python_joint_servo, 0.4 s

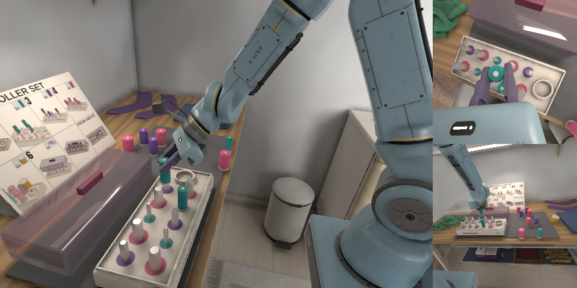R joints 27 24 14 127 93 29 34, 553 -41 195, 62 34 -71, 49 -87 0, 24. Torso joints 526. Base. Camera 364 413 523, 13 -86 -50, -98 -19 7
arm.servo_j([0.474, 0.420, 0.239, 2.217, 1.615, 0.507, 0.589])
arm.gripper.move(0.024)
torso.move(0.526)
base.move(0.000, 0.000, 0.000)

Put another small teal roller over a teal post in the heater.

arm.servo_j([0.355, 0.369, 0.285, 2.325, 1.729, 0.519, 0.460])
arm.gripper.move(0.000)
